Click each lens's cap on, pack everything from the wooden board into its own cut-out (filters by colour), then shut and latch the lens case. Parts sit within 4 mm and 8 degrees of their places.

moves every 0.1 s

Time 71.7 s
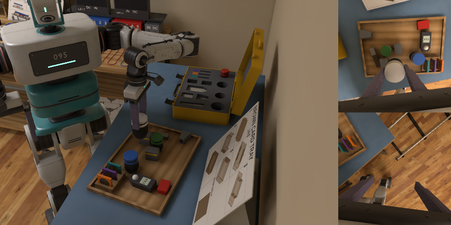C537 R379683447500600500412500452128e305627451 L476697497500600500470500405058e520647556

L550497536e509499559
L551499537
L550498536
L551498535
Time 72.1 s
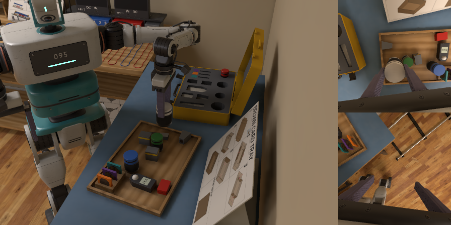C537 R379683447500600500412500452128e305627451 L499696513499600500470499405058e522647583

L551499536
L551499536500500499500
L550498536
L550498536
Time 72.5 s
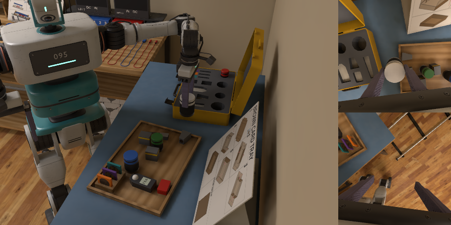C537 R379683447500600500412500452128e305627451 L522696529499600499469499405058e517647602

L551499535
L551499535
L550499535
L547501533
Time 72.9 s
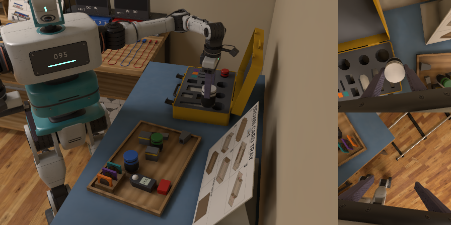C537 R379683447500600500412500452128e305627451 L544696545499600499469499405058e513646611

L534510523
L518518512
L507513504
hold
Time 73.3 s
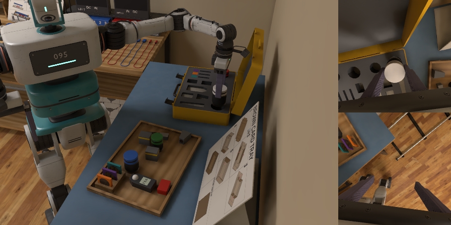C537 R379683447500600500412500452128e305627451 L554702552500600500470500405058e512646613

L500499499
hold
hold
hold
L498504500
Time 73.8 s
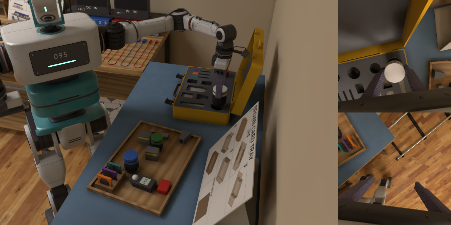C537 R379683447500600500412500452128e305627451 L555702552500600500470500405058e512646613

L497511500
L498515500
L499516500
L500520500
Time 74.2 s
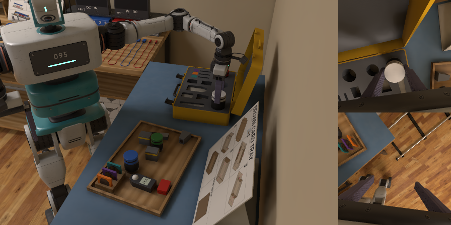C537 R379683447500600500412500452128e305627451 L554710552500600500470500405058e512646614

L500522500
L500518500
L500513500
L500506500
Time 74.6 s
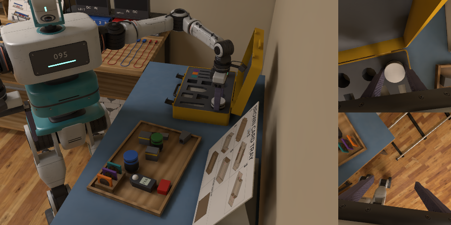C537 R379683447500600500412500452128e305627451 L554718552500600500470500405058e512646614

hold
hold
L500499500
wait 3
L500500500500500500510
L500500500500500500509
hold
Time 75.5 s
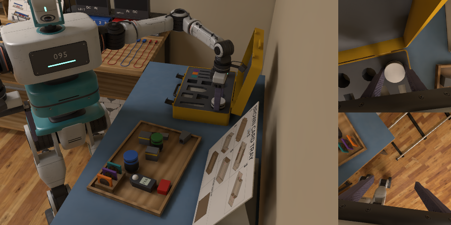C537 R379683447500600500412500452128e305627451 L554718552500600500470500405060e512646614

hold
L500499500
L500487500
L499471500
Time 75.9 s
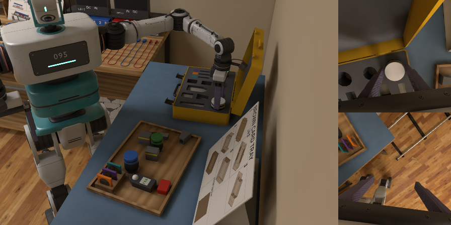C537 R379683447500600500412500452128e305627451 L554715552500600500470500405067e512646614

L495460493
L490457484
L483470467
L475489452
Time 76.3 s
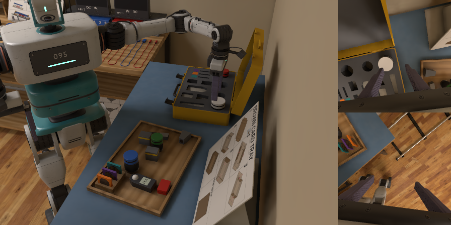C537 R379683447500600500412500452128e305627451 L548699541500600500470500405067e514647609

L470500445
L469501445500500500497
L470500445
L470500444e510502452
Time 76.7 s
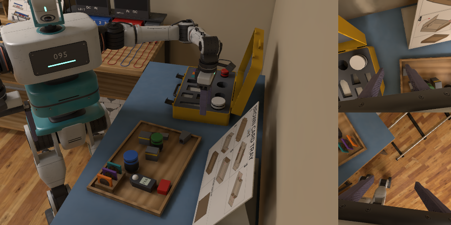C537 R379683447500600500412500452128e305627451 L535699517501600500470500405066e520650591

L470501444
L470500444
L470500445
L470500445
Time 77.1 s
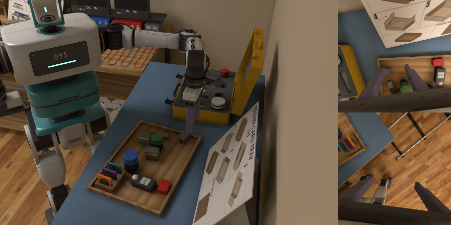C537 R379683447500600500412500452128e305627451 L521699492500600500470500405064e521651567

L470500445
L470500445
L470500445
L470500444e475493447
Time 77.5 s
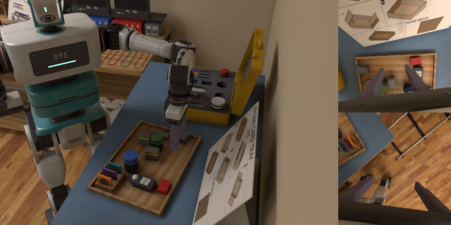C537 R379683447500600500412500452128e305627451 L507699467500600501470501405064e514651542

L471502444499500500500e470492449
L471505447499500500497e466494452
L480524462
L492546482
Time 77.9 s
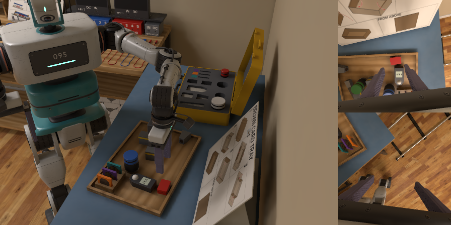C537 R379683447500600500412500452128e305627451 L496706448500600501470501405061e501649522

L499551495
L502541499
L501523500
hold
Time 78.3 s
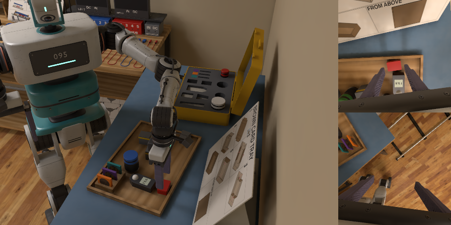C537 R379683447500600500412500452128e305627451 L496721447500600500470500405061e500658522

hold
L501500500
hold
L500505500
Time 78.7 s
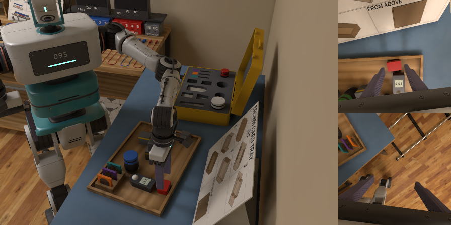C537 R379683447500600500412500452128e305627451 L497721447500600500470500405061e500658522

L501514501
L502520501
L502518500
L500513500
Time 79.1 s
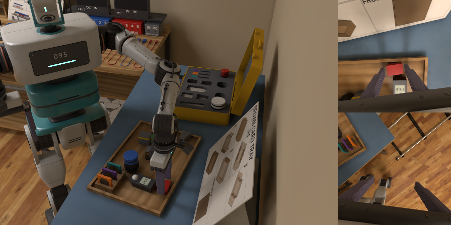C537 R379683447500600500412500452128e305627451 L497729447500600500470500405061e499662523

hold
hold
L500500500500500500460
L500500500500500500460
L500500500500500500460
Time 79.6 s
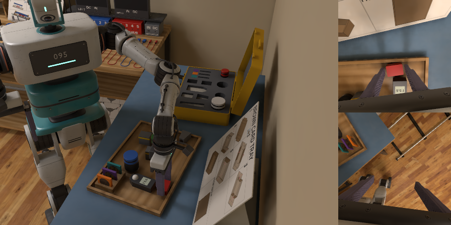C537 R379683447500600500412500452128e305627451 L497729447500600500470500405061e499662523

hold
L500500500500500500460
L500500500500500500490
L500500500500500500490
L500500500500500500490
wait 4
L500484500500501500500e503488501
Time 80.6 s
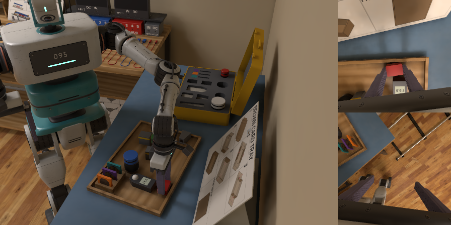C537 R379683447500600500412500452128e305627451 L497729447500600500470500405049e499662523

L501468504500504500500e507482503
L504465521500512500500
L507472540501519500500
L511483553501520500500
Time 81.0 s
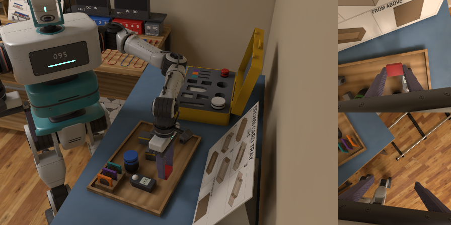C537 R379683447500600500412500452128e305627451 L499716456501600499454500411049e507657531

L512494559501519501500
L511500561501518501500
L511500562501518501500
L512500562502518501500e515495559
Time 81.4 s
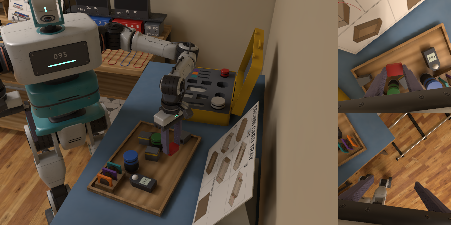C537 R379683447500600500412500452128e305627451 L504714483501600499431499428049e519657557

L512499562502519501500e510491560
L511499561501519500500
L512500562501519500500
L512500562502519501500
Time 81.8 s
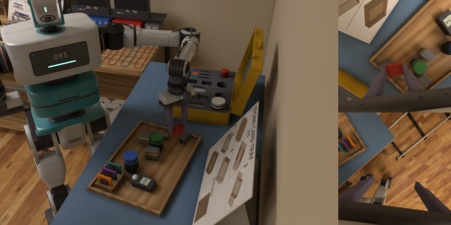C537 R379683447500600500412500452128e305627451 L509714510501600499413500451049e521654584

L512499561501520501500
L512499561501521500500
L511499561501521500500
L511499561501520500500
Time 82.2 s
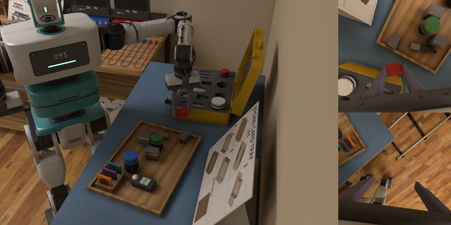C537 R379683447500600500412500452128e305627451 L515713537500600500402500480049e513647613

L512499561501520500500
L512499560501521500500
L511499558500520500500e457486540
L509499548500517500500e464492529
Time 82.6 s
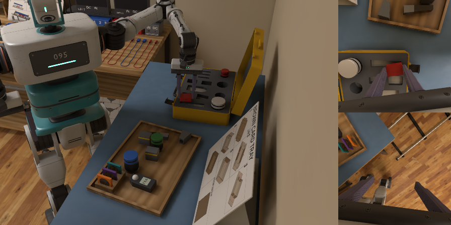C537 R379683447500600500412500452128e305627451 L519713561500600500400500508049e494639634

L507500535501513500500e474496520
L504500519501507500500e486497510
hold
hold
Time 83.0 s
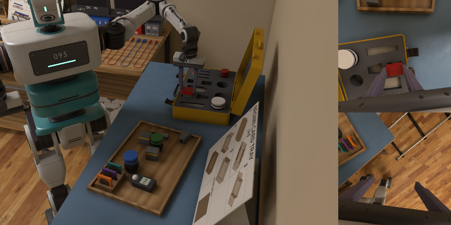C537 R379683447500600500412500452128e305627451 L522713574500600500403500523049e487637640

hold
L500507500
L499513500
L499513500
